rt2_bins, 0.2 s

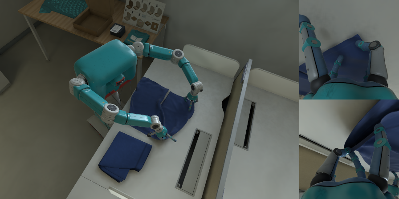R 656 -18 66, 40 23 -89, -28 95 13, 0, tips 0 -2 123, 75 0 122, 0 5 121, -83 0 119. L 581 388 20, 0 -1 -100, 84 54 0, 45, tips 0 29 123, 95 0 110, 0 -29 123, -90 0 114. Base. Camera 891 -552 1392, -34 43 -84, 71 70 7

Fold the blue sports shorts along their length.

0 128 128 128 128 128 128 255 128 128 128 128 128 128 128 128 128 128 128 128 128 128 125 128 128 128 163 128 128 128 128 128 128 128 128 128 128 128 128 128 128 128
